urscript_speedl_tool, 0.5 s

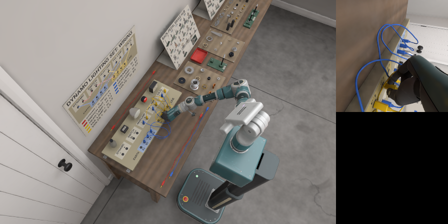R -4 1461 735, -74 56 37, -44 1 -90, 0, tips 10 37 124, 16 57 126, 7 45 63, -11 43 57, -22 42 51. Base. Camera 1482, 2 89 46, 100 -2 0

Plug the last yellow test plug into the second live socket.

speedl(in_tool([0.010, -0.004, 0.000, 0.00, 0.00, 0.00]), a=5)
rq_move(255)
set_thumb([0.001, 0.003, -0.002])
set_index([0.000, -0.003, -0.002])
set_middle([0.000, 0.000, 0.000])
set_ring([0.000, 0.000, 0.000])
set_little([0.000, 0.000, 0.000])
set_base([0.000, 0.000, 0.000])
